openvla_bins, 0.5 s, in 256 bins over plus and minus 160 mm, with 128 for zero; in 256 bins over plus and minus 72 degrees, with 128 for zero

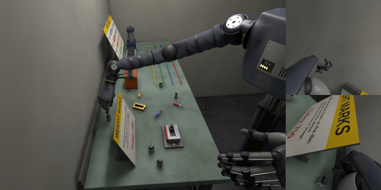R -183 72 971, -13 77 62, -18 60 -78, 28, tips 15 17 124, 15 77 125, 7 44 74, -10 40 66, -21 39 60. L 200 108 384, -65 2 76, 71 -35 62, 96, tips 15 12 123, 21 -106 124, 4 -106 125, -13 -107 122, -28 -104 102. Base. Camera 714, -4 -80 -60

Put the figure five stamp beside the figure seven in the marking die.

127 130 129 128 128 128 74 128 128 128 128 128 128 128 128 128 128 128 128 128 128 128 128 128 128 128 128 128 255 128 128 128 128 128 128 128 128 128 128 128 128 128 128 128 128 128 128
